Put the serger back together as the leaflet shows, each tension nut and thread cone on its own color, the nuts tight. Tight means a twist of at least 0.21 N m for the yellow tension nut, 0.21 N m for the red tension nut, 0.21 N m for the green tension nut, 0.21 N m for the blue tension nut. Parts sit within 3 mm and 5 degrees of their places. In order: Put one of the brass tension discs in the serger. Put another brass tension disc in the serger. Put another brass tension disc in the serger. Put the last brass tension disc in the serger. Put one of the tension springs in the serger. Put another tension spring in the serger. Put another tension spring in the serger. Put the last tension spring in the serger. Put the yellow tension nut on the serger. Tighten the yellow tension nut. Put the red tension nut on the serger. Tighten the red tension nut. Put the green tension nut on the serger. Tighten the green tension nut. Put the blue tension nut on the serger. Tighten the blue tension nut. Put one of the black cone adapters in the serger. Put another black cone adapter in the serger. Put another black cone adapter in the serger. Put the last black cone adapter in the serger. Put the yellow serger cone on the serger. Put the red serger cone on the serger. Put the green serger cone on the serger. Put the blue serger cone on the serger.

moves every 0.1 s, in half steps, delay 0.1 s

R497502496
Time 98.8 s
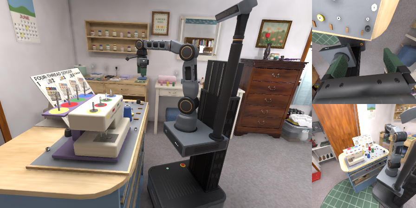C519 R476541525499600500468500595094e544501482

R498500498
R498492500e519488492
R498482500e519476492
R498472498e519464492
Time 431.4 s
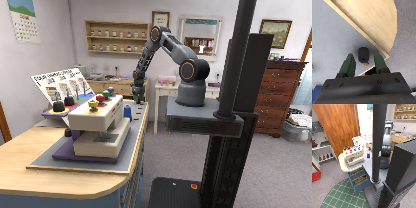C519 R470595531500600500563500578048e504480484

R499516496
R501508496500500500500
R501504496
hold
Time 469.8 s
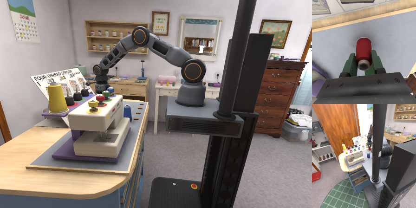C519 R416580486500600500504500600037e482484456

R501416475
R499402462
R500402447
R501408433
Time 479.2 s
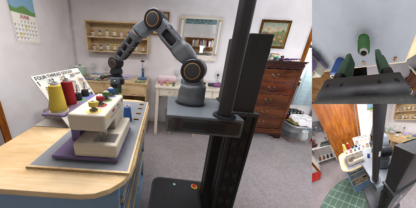C519 R440570487500600500503500600055e497466455

hold
hold
R499502496
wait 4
R502502498
hold
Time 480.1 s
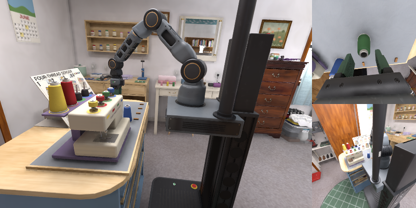C519 R440571487500600500504500600055e497466455

hold
R499502496
hold
R499504496
R497518496
R497534496
R497542496
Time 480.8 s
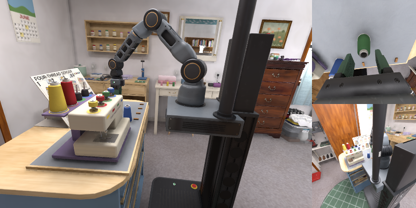C519 R439573487500600500504500600055e495467456

R500540498
R500532498
R500520498
R499510496
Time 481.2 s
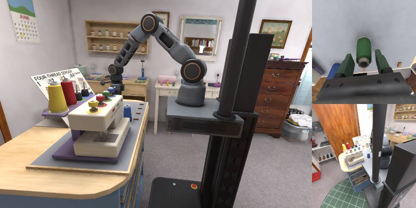C519 R439580487500600500504500600055e493471457

hold
hold
R499502496500500500471
hold
hold
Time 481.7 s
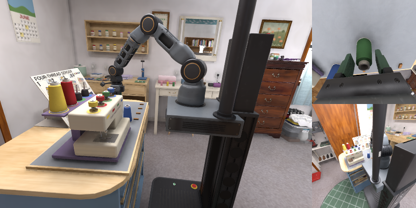C519 R439581487500600500504500600055e493471457

hold
hold
hold
hold
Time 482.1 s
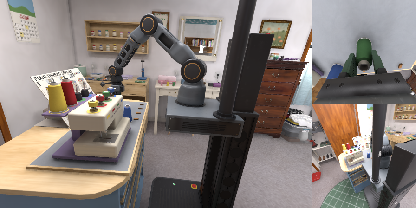C519 R439581487500600500504500600040e493471457

hold
R502482498
R500462498
R499434494
R498416490
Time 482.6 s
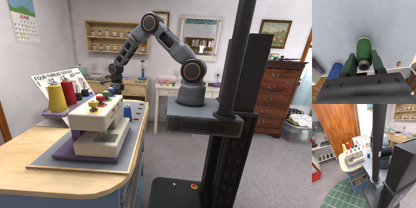C519 R439575487500600500504500600039e496467455

R495402483
R493396475
R491398463
R489400453
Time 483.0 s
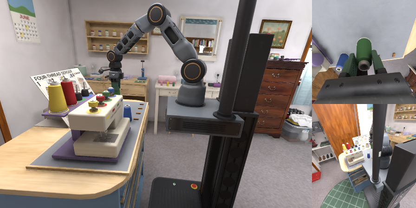C519 R438554483500600500504500600039e505458449

R485408442
R481414432
R479422423
R480432416
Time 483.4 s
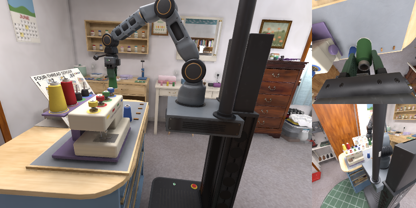C519 R436535471500600500504500600039e511453442

R479440408
R475448401
R474458397
R474466395
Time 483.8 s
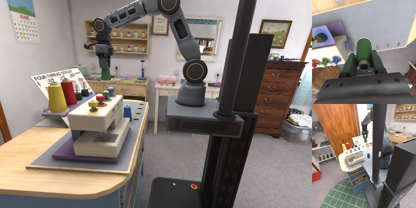C519 R431522452500600500504500600039e512452435

R474470395
R474474393
R473476391
R473480391
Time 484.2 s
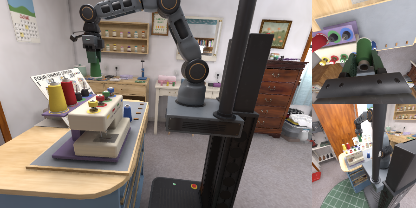C519 R426515430500600500504500600039e508454428

R474488393
R474496397
R477510413
R481524434
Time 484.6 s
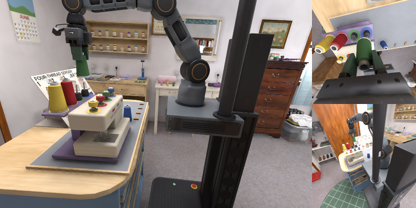C519 R422512411500600500504500600039e503458422

R489542461
R495556483
R499558494
R498552498
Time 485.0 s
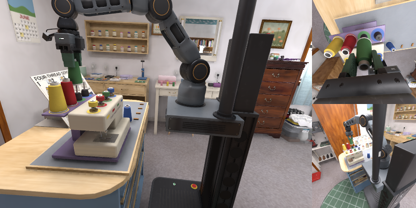C519 R420521402500600500504500600039e499461418

R498536498
R498522498
hold
hold
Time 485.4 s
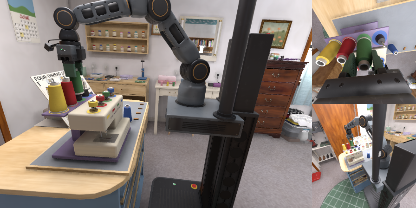C519 R419528402500600500504500600039e498462418

hold
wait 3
R497504496
hold
hold
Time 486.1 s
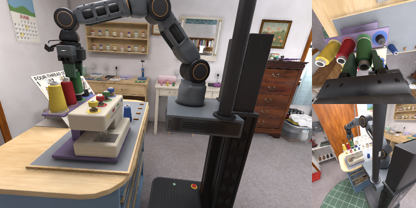C519 R419528402500600500504500600039e498462418

R498510498
R498520498
R498522498
R497518496
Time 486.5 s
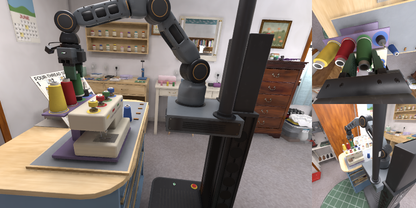C519 R419531402500600500504500600039e497463418

R497512496
R499512496
R500512498
R498510498
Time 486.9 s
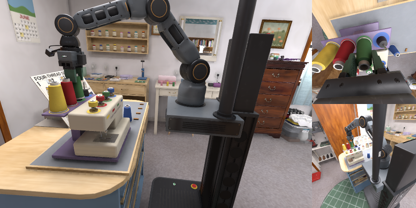C519 R420533402500600500504500600039e497463418

hold
R497504496
hold
hold
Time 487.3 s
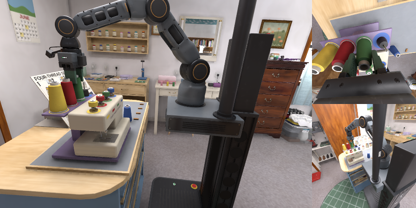C519 R420534402500600500504500600039e497463418

R498506498
R498510498
R497510496
R497508496500500500510
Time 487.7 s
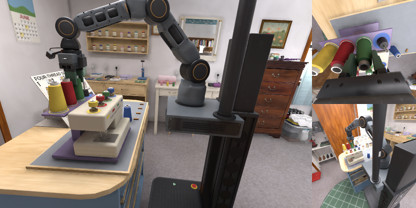C519 R420535402500600500504500600039e497463418

R497506496500500500509
hold
hold
hold
hold
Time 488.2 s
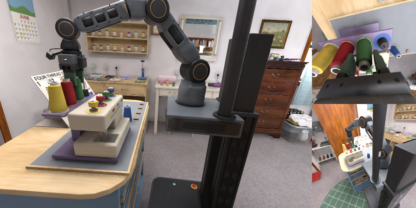C519 R419535402500600500504500600048e496464418

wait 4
R496502499
hold
hold
hold
R497486496
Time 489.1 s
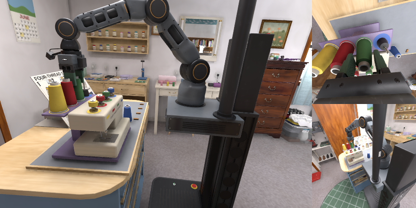C519 R419535402500600500504500600048e496464418

R497466496
R500448500
R505446505500500498508
R518454519
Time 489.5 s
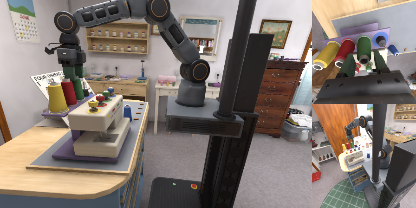C519 R420527402500600500504500600048e499461419

R533472536
R551492555502500500500
R564508567
R569520572
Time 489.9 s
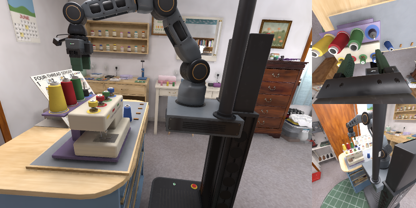C519 R426522410500600500504500600056e505456422

R571526574
R569534572
R567540573
R564548569
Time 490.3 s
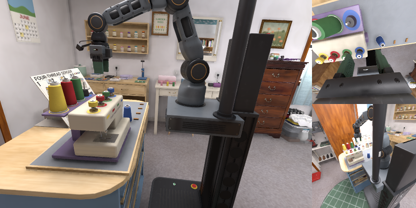C519 R441527426500600500503500600056e519448429

R561556566
R556568559
R550578552
R540590541
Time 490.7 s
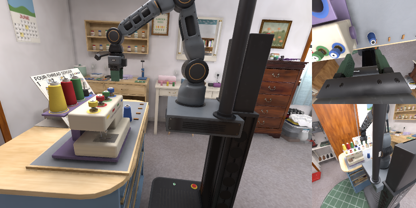C519 R456541442500600500503500600056e526446433

R530596531
R520598521
R514594512
R507576505
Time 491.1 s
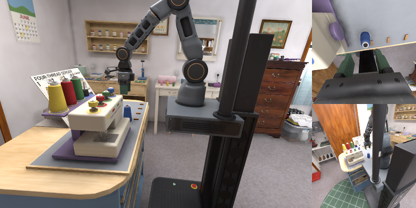C519 R462558448500600500503500600056e519448435

R502556500500500500500
R500534498
R499520496
R497510496
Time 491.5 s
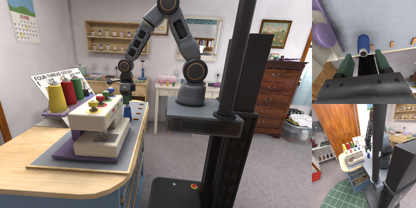C519 R463570449500600500503500600056e510452437

R497506496
hold
hold
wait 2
R501518494
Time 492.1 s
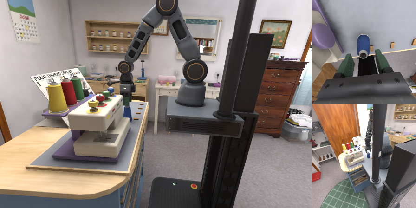C519 R463571449500600500503500600056e510453437

R502534491
R501544494
R499542496
R500532498
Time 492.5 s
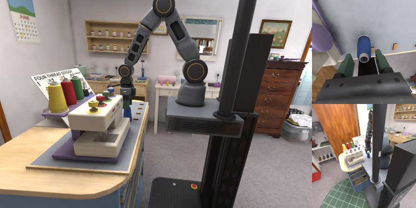C519 R463578448500600500503500600056e504456438

R499520496
hold
hold
hold
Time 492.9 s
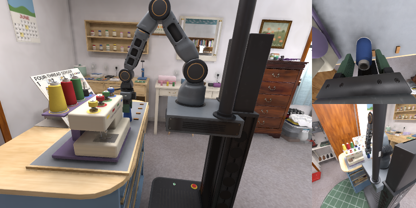C519 R463581448500600500503500600056e502458438

R500502498500500500470
hold
hold
hold
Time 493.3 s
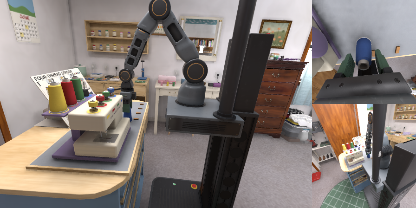C519 R463581449500600500503500600046e502457438

hold
hold
hold
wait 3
R497484496
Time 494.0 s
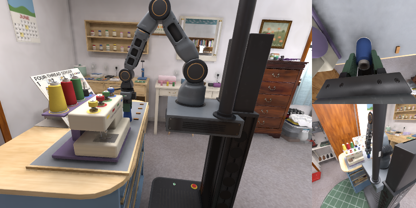C519 R463581449500600500503500600038e502457438

R497460494
R497432493
R492412489
R483398485
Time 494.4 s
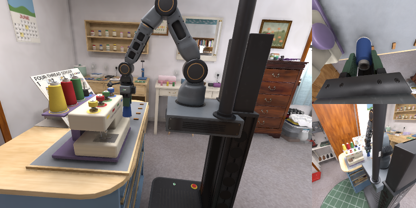C519 R462568448500600500503500600038e512451436

R474394479
R464396472
R455400466
R446406459
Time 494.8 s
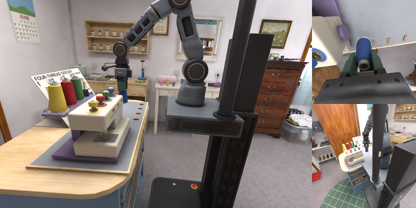C519 R456545443500600500503500600038e523447434

R438412455
R433420449
R429428446
R422432442
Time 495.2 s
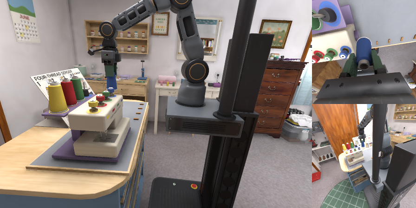C519 R443527434500600500503500600038e520448431

R419438440
R422446442
R426458445
R436482453
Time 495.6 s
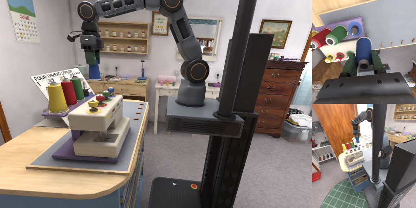C519 R429515423500600500503500600038e512452428

R451508465
R470532479
R486550490
R497558494
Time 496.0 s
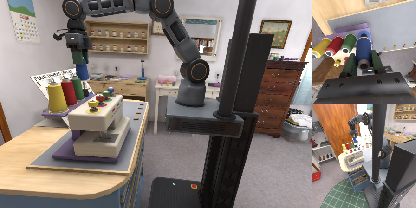C519 R420520417500600500503500600038e501458425

R499554496
R500540498
R498524498
R498512498
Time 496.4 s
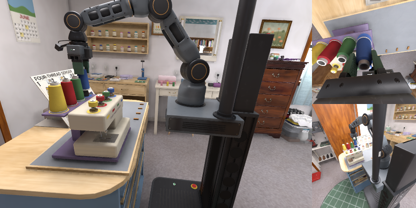C519 R420527417500600500503500600038e500459424

hold
hold
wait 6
R502508498
R504516499
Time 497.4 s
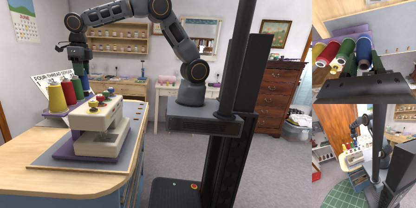C519 R420528417500600500503500600038e500460424

R502518500
R498514498
R498512498
R500512498
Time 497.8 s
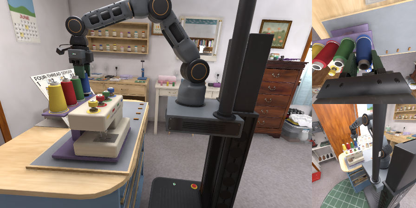C519 R420531417500600500503500600038e500460424

R500512498
R497510496
R497508496
hold
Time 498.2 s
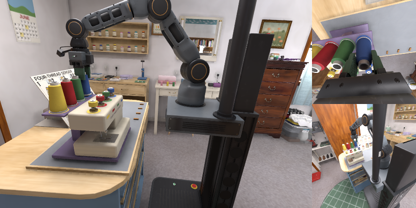C519 R420533417500600500503500600038e499460424

hold
hold
R498506498
R498510498
R500510498
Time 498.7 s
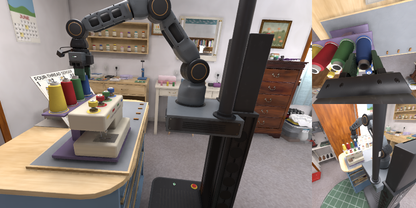C519 R420534418500600500503500600038e499460424

R500508498502500500510
hold
R497504496
hold
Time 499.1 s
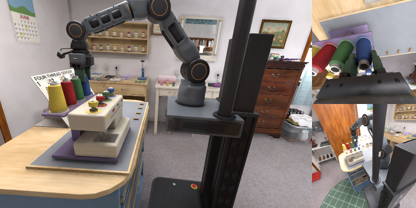C519 R421535418500600500503500600038e499460424

hold
hold
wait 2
R500484498
R500464498
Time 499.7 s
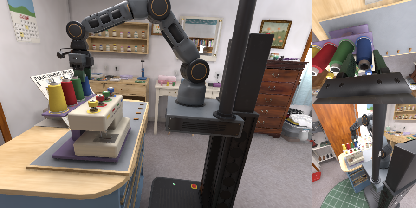C519 R421535418500600500503500600048e499460424

R502440498
R509430496500500500540
R531432494500500500540
R556446494500500498540
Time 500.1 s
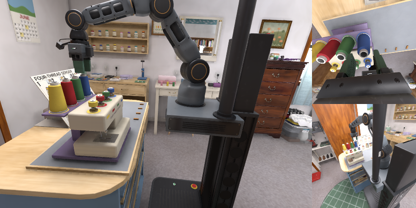C519 R422523418500600500503500600048e502458425

R560464495500500498540
R548478495500500500540
R530488496500500500537
R518494497
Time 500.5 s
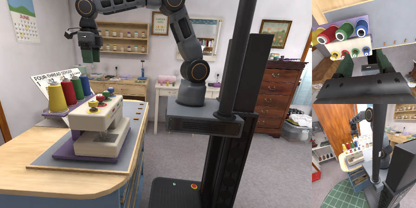C519 R434514417499600500503500600070e515450426

R507500497
hold
hold
hold
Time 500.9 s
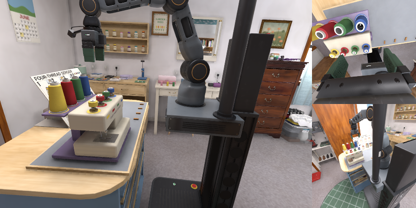C519 R436513417500600500503500600093e516450426

hold
hold
hold
hold
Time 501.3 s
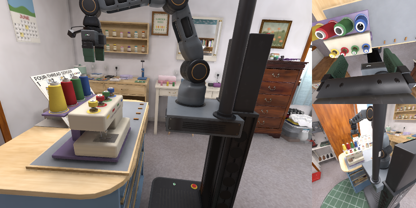C519 R436513417500600500503500600093e516450426

hold
hold
hold
hold
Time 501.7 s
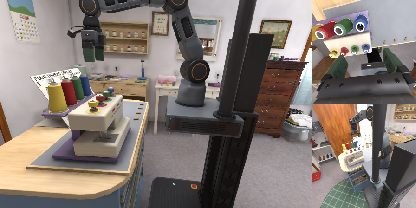C519 R436513417500600500504500600093e516450426

done
